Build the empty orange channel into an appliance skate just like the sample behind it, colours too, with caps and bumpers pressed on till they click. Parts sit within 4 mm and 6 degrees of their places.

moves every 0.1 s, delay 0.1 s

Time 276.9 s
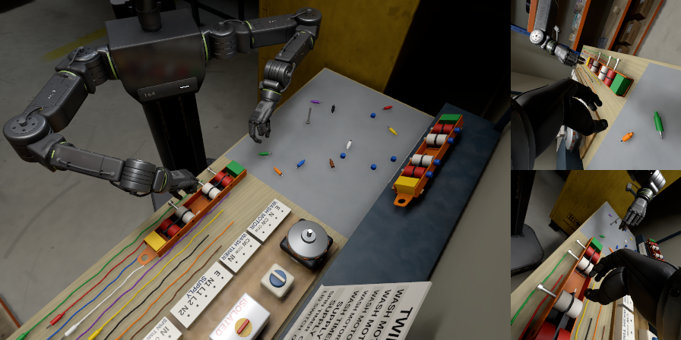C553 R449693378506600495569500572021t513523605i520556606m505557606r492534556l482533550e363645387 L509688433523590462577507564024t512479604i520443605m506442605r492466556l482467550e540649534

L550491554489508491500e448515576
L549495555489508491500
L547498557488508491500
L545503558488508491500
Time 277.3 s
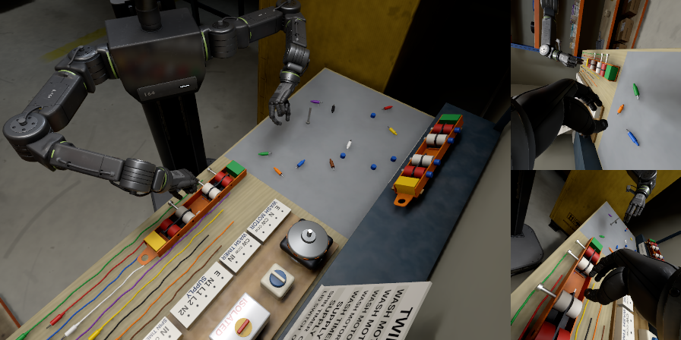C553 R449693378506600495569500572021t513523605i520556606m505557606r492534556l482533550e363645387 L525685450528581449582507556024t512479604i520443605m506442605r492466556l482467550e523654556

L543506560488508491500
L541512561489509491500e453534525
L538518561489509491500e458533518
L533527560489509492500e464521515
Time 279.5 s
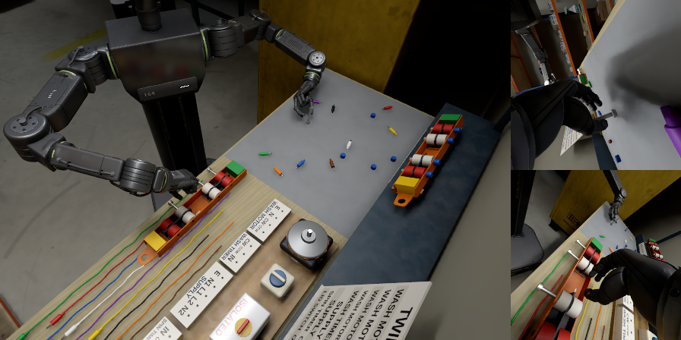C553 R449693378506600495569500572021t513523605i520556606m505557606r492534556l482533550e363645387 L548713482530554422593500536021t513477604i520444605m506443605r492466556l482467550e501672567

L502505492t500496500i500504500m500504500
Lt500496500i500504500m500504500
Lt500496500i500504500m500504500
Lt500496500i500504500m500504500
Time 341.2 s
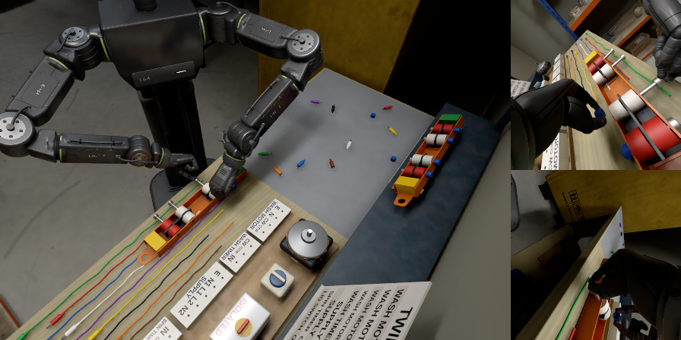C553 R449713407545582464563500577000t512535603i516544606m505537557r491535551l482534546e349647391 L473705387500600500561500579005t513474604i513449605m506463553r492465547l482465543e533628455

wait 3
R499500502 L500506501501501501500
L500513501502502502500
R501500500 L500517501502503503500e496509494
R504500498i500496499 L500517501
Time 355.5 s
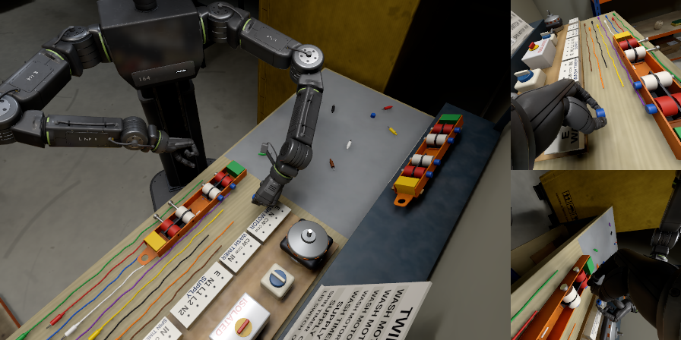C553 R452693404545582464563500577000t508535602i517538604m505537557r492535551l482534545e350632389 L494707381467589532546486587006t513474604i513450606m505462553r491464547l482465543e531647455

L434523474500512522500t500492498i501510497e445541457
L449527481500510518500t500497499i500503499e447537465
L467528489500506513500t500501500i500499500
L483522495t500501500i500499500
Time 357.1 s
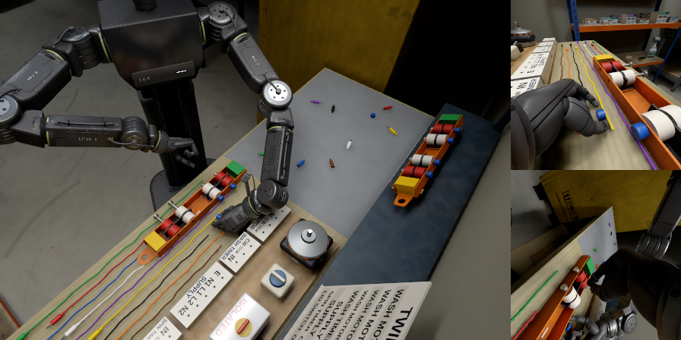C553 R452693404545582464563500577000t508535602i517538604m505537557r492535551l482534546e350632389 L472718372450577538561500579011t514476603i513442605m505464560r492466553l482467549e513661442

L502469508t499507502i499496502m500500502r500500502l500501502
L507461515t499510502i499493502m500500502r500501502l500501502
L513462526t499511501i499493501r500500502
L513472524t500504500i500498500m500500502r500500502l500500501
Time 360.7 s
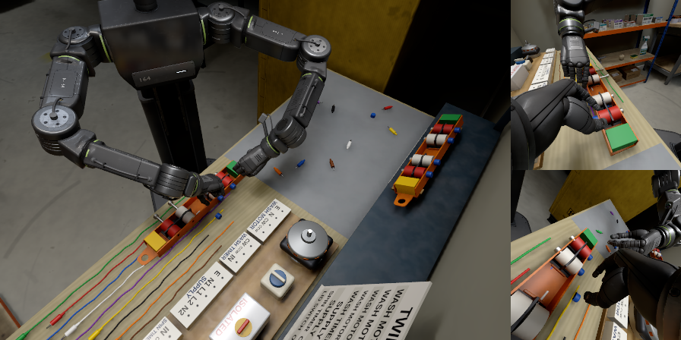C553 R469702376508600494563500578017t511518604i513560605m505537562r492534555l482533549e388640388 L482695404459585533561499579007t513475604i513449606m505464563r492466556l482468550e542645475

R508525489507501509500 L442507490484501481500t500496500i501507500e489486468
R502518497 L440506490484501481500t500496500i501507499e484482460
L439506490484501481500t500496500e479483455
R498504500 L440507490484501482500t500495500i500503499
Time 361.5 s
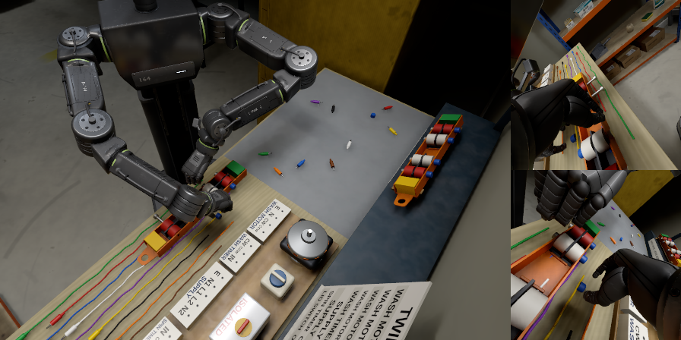C553 R472709373500600500563500577016t512519605i513560605m505537562r492534555l482533550e399646392 L448702396499600502563499578000t513467605i514457605m505464563r492466556l482468550e527640448

L443514485483500481500m500500497r500500497l501500498
L449518482483500482500e440517459
L458523481484500483500m500500497l501500498e443517467
L476524481488500486500m500500498r500499498l500499498
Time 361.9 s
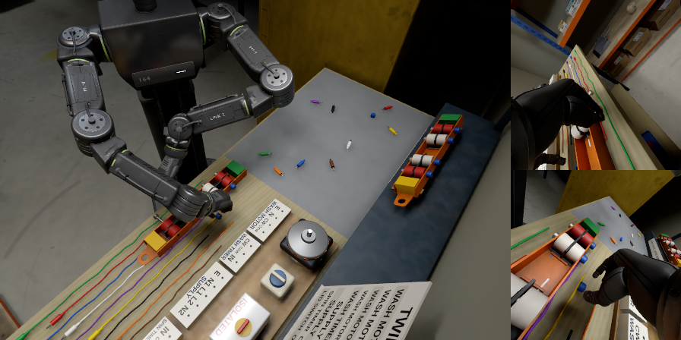C553 R471709373500600500563500577016t512519605i513560605m505537562r492534555l482533550e399646392 L432707390518597485563500578000t512466604i514458605m505464560r492466553l483468548e509645435

L492522485492500491500
L502516490495500495500m500499499
hold
Li501504499r500500499l500500499
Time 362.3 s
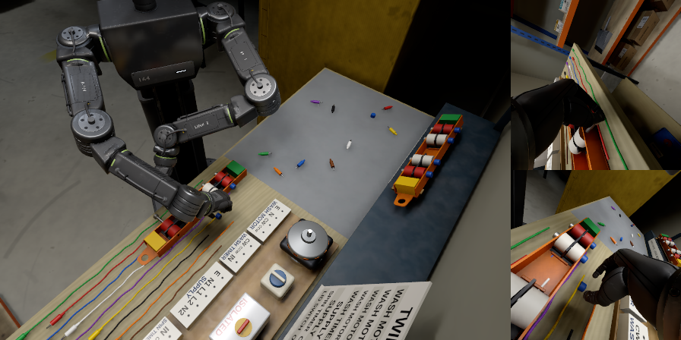C553 R471709373500600500563500577016t512519605i513560605m505537562r492534555l482533550e399646392 L431713385526594479563500578000t512466604i514458605m505463558r492466552l482467547e504649433

Lt501496499
L500500501t501496498
hold
hold
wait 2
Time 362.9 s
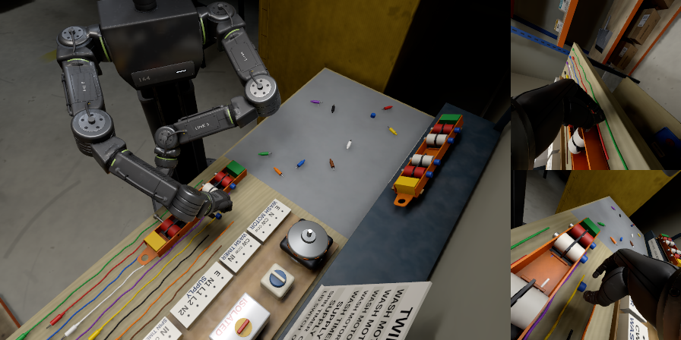C553 R471709373500600500563500577016t512519605i513560605m505537562r492534555l482533550e399646392 L431713385526594478563500578000t513467604i515458605m505463558r492466551l482467546e504649433

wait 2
R499506502500499500500
R499512503 Lt500496499
R499517503
R499518502t501503500i500497500
R499517502t500505500i500495500
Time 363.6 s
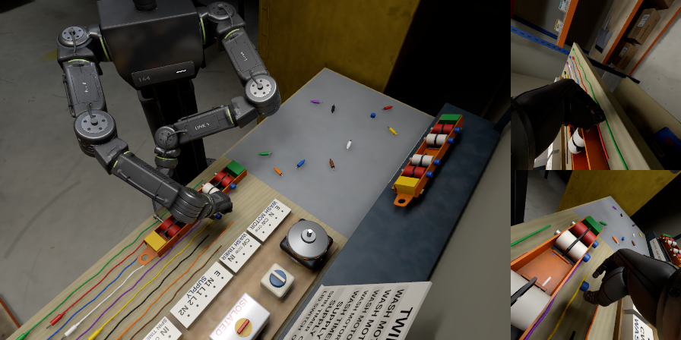C553 R471712374500600500563500578016t512519605i513559605m505537562r492534555l482533550e400649393 L431713385526594478563500578000t512467604i515458605m505463558r492466551l482467546e504649433

R499515502t500505500i500495500
Rt500505500i500494500
R499505502t500504500i500494500
Rt500505500i500494500 Li500503499
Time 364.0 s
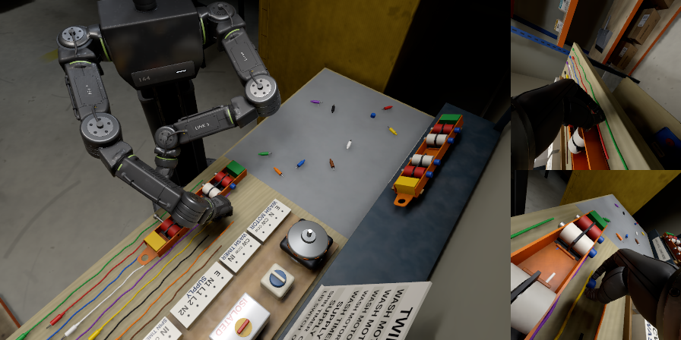C553 R471717374500600501563500578007t513525605i513553606m505537562r492534555l482533550e402651394 L431713385526594478563500578000t512467604i515458605m505463558r492466551l482467546e504649433

Rt500503499i500496499
Rt501510497i502489496m500500498r500500498l500500499
Rt501517493i503482492m500500497l500500498
Rt502519493i504481492r500500497l501500498 Li501502499
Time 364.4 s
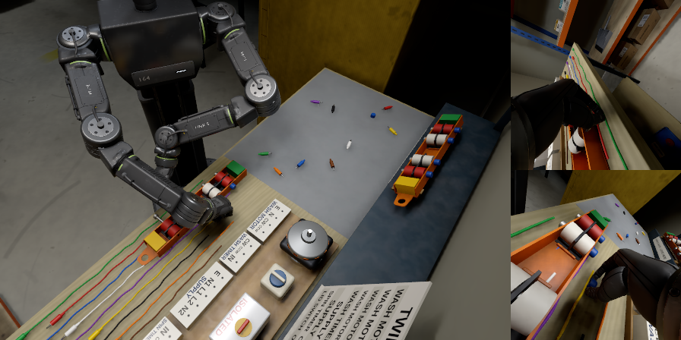C553 R471717374500600500563500578005t513526605i513551605m505537561r492534555l482533549e402651394 L431713385526594478563500578000t512467604i514458605m505463558r492466551l482467546e504649433

Rt502520492m500500497l501500498
Rt502519493i502481492r500500498l501500498 L500499501
Rt504515495i496484493m500500497r500500498l500500498 Lt500496499i500500499
Rt508508498i493489495r500500498l500500498 Lm500500501r500500501l500500501
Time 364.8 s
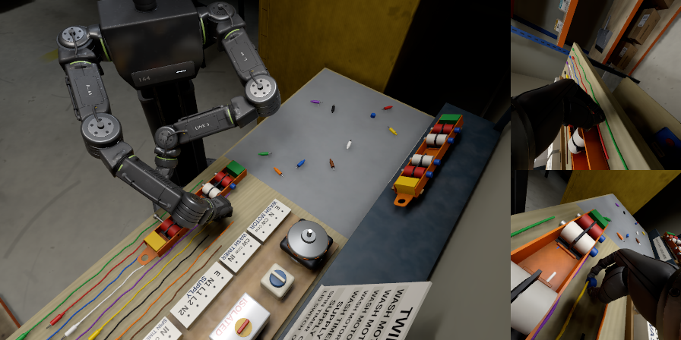C553 R471717374500600500563500578000t508530603i522549605m505537558r492533552l483533547e402651394 L431713385526594478563500578000t512468604i515459605m505463558r492466551l482467546e504649433

Rt510506499i494491497m500500497r500500498l500500498 Lr500500502
Ri499492497r500500498 Li500499500l500500502
Rt503510498i501492498m500500498r500501498l500501499 L500500501m500500501
R499499502t500510497m500501498l500501499 Lt500496498
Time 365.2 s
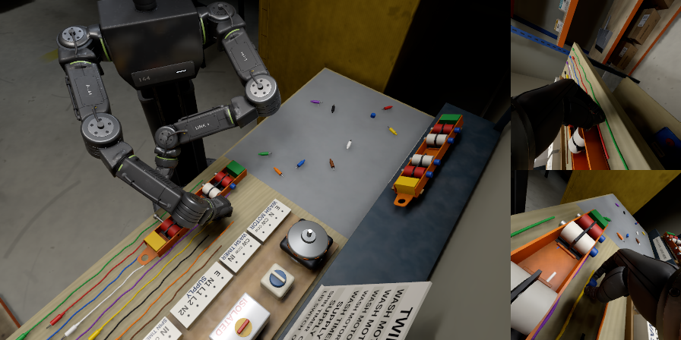C553 R471717374500600500563500578005t516526604i513551605m506537555r492533549l482533545e402651394 L431713385526594478563500578000t512468605i515459605m505463559r492466552l482467547e504649433

hold
hold
Rt499509497i502490496r499501499l500501499 Lt501495498i501501499
Ri502489496 Lm500500499r500500499l501500499
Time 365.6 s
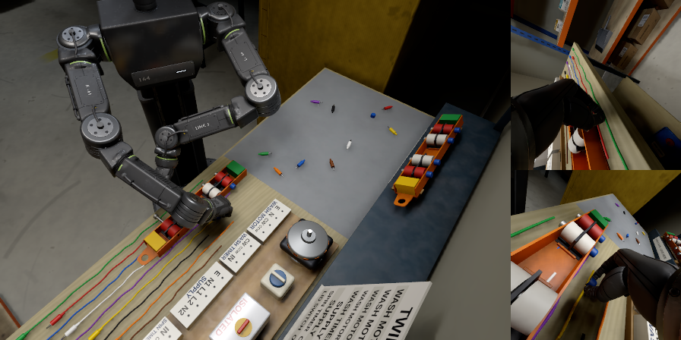C553 R471717374500600500563500578005t516527604i513552606m506538553r492534548l482534544e401651394 L431713385526594478563500578000t512468604i515459605m505463559r492466553l482467548e504649433

Rt499510497
R499493501t499511497r500501499 Lm500500498
R497483501499499500500t500512497i501489497 Lr500500499l500500499
R491471497499498500500i501488496r500501499 Li500500499
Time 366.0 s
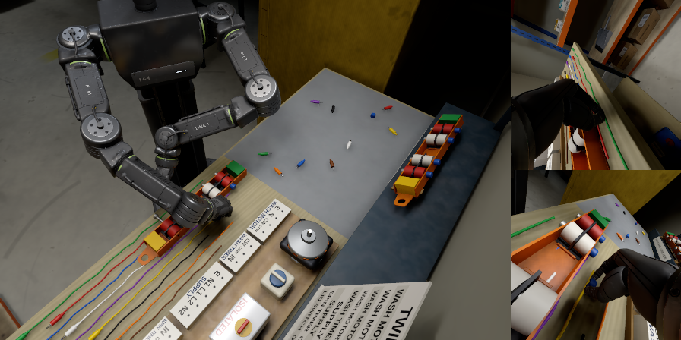C553 R471716374500600500563500578005t514526604i514551605m506538553r491535547l482535543e401650394 L431713385526594478563500578000t512468604i516460605m505463558r492466552l482467547e504649433

R479462491500497500500e480476487
R467461484500496500500
R456466478501495500500t501513496i502486495 Li500499500
R458480479t501515495i503484494 Li500499500
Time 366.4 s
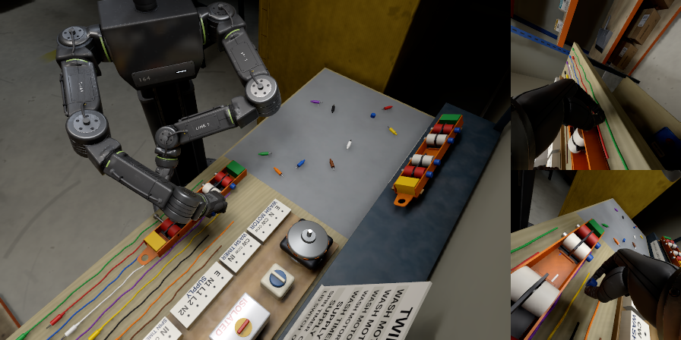C553 R465706370500600499560501580005t514527605i513551606m506538553r492536547l482535543e392643389 L431713385526594478563500578000t512468604i516460605m505463557r492466551l482467546e504649433

R469498486501497500500t501517494i503482493 Lt500495499
R483509493t501519493i503481492
hold
R498505500500499501500 Lt500496498
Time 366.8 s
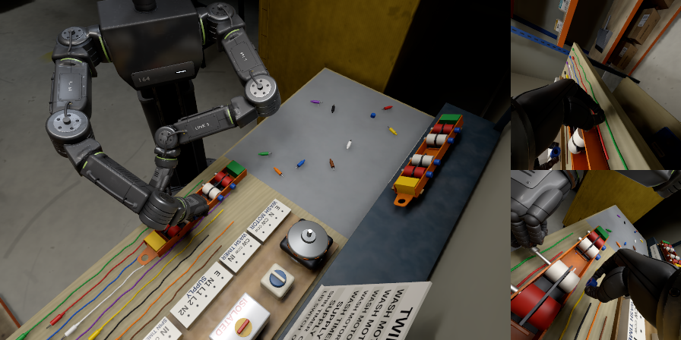C553 R456704365501600500558500582004t514527604i513551605m506538553r492536547l482535543e388643388 L431713385526594478563500578000t512468604i516460605m505463557r492466551l482467546e504649433

hold
hold
hold
hold
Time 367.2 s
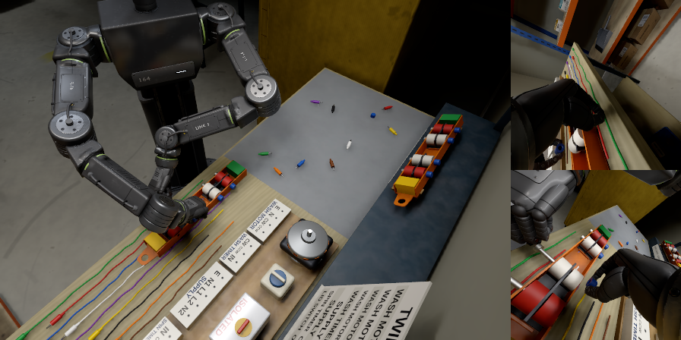C553 R455705365500600500557500582004t514527604i513551605m506538553r492536547l482535543e388644389 L431713385526594478563500578000t512468603i516460605m505463557r492466551l482467546e504649433

hold
hold
hold
R499507502500503500500
R499513502500505500500 L500499500
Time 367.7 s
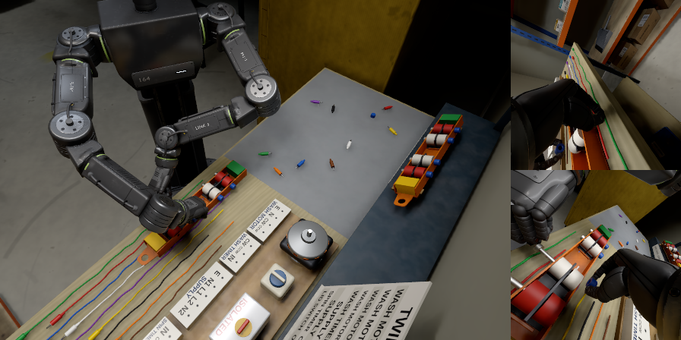C553 R455705365500600500557500582004t513527604i513551605m506538553r492536547l482535543e388644389 L431713385526594478563500578000t512468603i516460605m505463557r492466551l482467546e504649433

R499517502500506500500 L502499498
R499516502500505500500 L504499496
R500514502 L506500496
R500511502e505504502 L507500495
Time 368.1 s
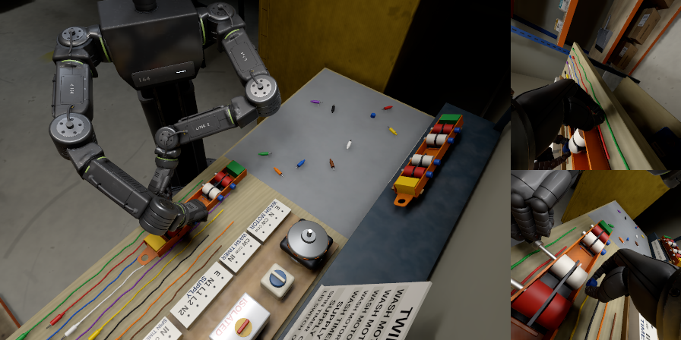C553 R455711365500600501562500579004t513527604i513551605m506538553r492536547l482535543e387647389 L432713384526594478563500578000t512468603i516460605m505463557r492466551l482467546e504649433

R500507502 L508500495
L508499495
L508499495
L508499495
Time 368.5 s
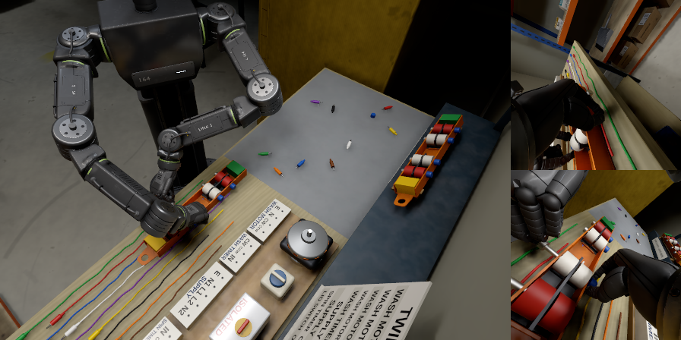C553 R455713366500600500562500578004t513527604i513551605m506538553r492536547l482535543e388647389 L434713383526594478563500578000t512468603i516460605m505463557r492466551l482467546e506648433

L507499495
R499499502 L507500496
L506500496
R498500503 L506500496
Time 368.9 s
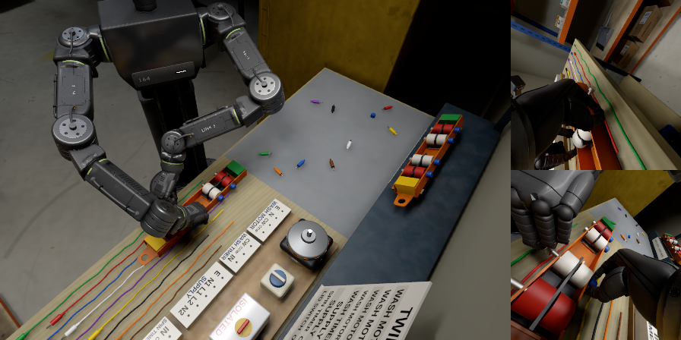C553 R455713366500600500562500578004t513527604i513551605m506538553r492536547l482535543e388647389 L436713381526594478563500578000t512468603i516459605m505463557r492466551l482467546e507648434

L505499497
R498499503 L505499497
R497499503 L504499498
R497499504 L504499498
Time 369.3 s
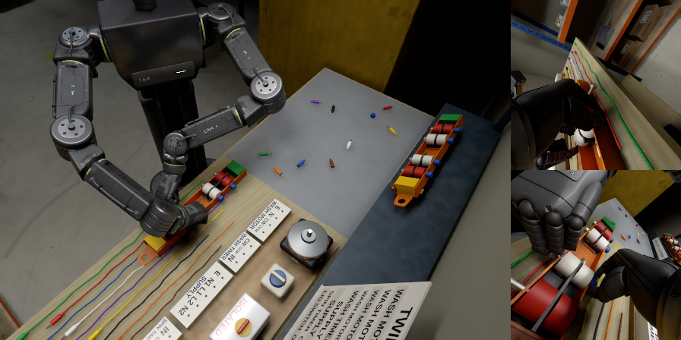C553 R455713366500600500562500578004t513527604i513551605m506538553r492536547l482535543e387647389 L438713380526594478563500578000t512468603i516459605m505463557r492466551l482467546e508648434

R496499504
L502499499t500494498i501502498
R499499502 L500500501t500487495i502509495
R501499500 L498500502t500482492i503514491m500500498r500499498l500499498
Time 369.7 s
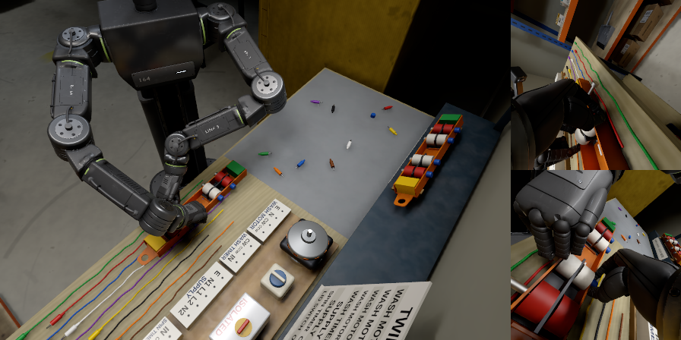C553 R454713366500600500562500578004t512527604i513551605m506538553r492536547l482535543e386647389 L439713379526594478563500578000t514468603i517460605m505463557r492466551l482467546e508648435

R502500500 L497500503t499486494i499510494r500500498
R502500499 L497499503t499496498i498499499m500500498r500500498
Rt501516494i503483493 Lt500500499i502499500m500500498r499499498l500499498
Rt500510497i502489497m500500499 Li502499500m500500499r499499500l501500500
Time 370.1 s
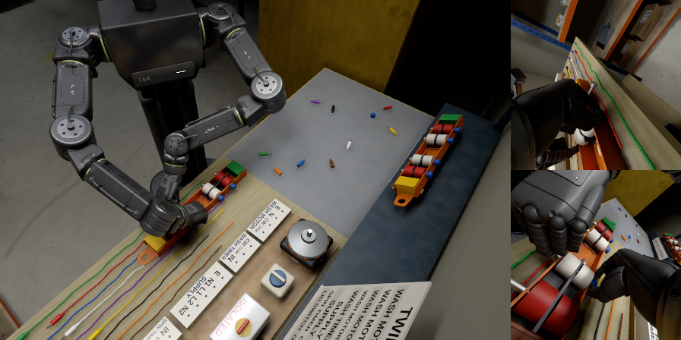C553 R455713366500600500562500578004t514527604i513551605m506538553r492536547l482535543e387647389 L438713380526594478563500578000t511466602i515458604m505463555r492466549l482466544e508648434

Rt500512496i502487495 Lt500507500i500495501m500501507r500501506l500502506
Rt500514495i502485494 Lt501503499i500499499m500501506r500501505l500502505
Rt500516494i503483493 L500500501t501494497i501508496m500500502r500500502l500500502
Rt500518493i503481492 Lt502485494i502515492m500500497r500500498l501499498
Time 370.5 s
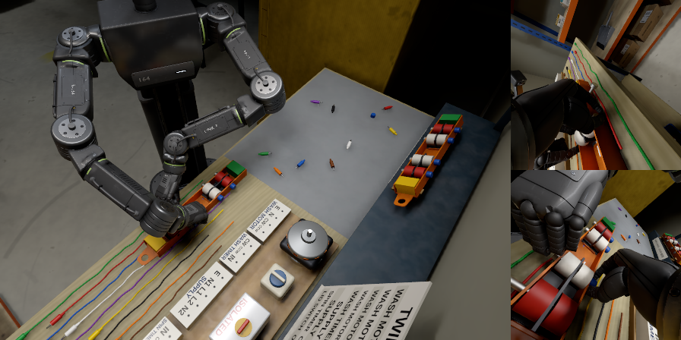C553 R455713366500600501562500578004t514527604i513551605m506538552r492536547l482535543e388647389 L438713380526594478563500578000t512470602i516456604m505464560r492466553l482467548e508648434

Rt500519493i503481492 Lt502487496i501513494r500500498
R500499501 Lt502493498i502507497m500500497r500500498l501500498
Lt502502501i501498501r500500498l500500498
Lt502505502i501495502m500500498r500500498
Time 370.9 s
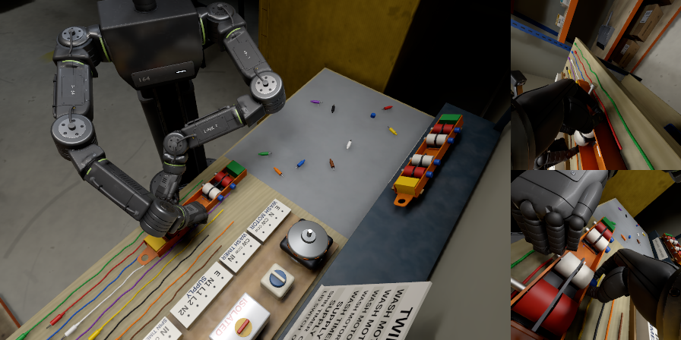C553 R455713366500600500562500578004t514527604i513551605m506538552r492536547l482535543e388647389 L438713380526594478563500578000t511465601i516459603m505464556r492466551l483466546e508648434

Li498496502m500499499r500499498l500499499
Lt501499500i500501500m500499501r500499500
Lt501490496i501511495
Lt502485494i502515492m500500499r500499500
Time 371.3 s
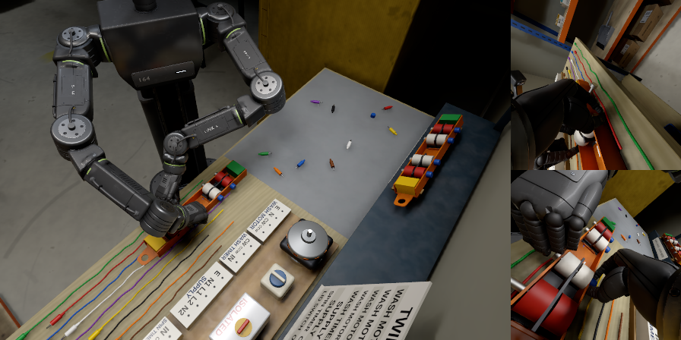C553 R455713366500600500562500578004t514527604i513551605m506538552r492536547l482535543e387647389 L438713380526594478563500578000t512468602i516457604m505463555r492465549l482465545e508648434

Li501512494m500500498r500499498l500500499
Lt501497499i500503499l500500498
Lt502504502i501496502m500500498r500499498
Lm500499500r499500500l501500500
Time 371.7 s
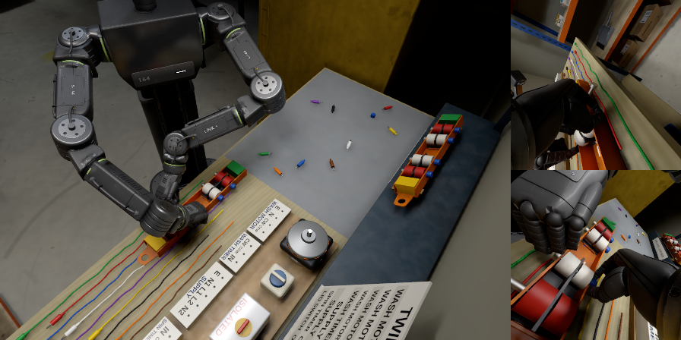C553 R455713366500600500562500578004t514527604i513551605m506538552r492536547l482535543e387647389 L438713380526594478563500578000t510466601i515459603m506463554r492464548l482465543e508648434

Lm500500502r500501502l500500502
Lt501496499i500504499r500501503l500501502
Lt502488496i502512495r500501501
Lt502485494i502515493m500500499r500500499l500500499
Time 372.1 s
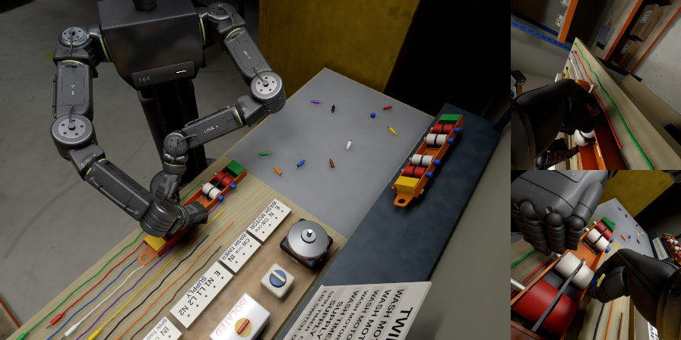C553 R455713366500600500562500578004t514527604i513551605m506538552r492536547l482535543e387647389 L438713380526594478563500578000t512468602i516458604m506463555r492465550l482466545e508648434

Lt501492497i499508496m500500498r500499498
Lt500503501i496497501m500500498r500499498l500499498
Lt502504501i499497501l500499499
Lm500500501r500500501l501500501
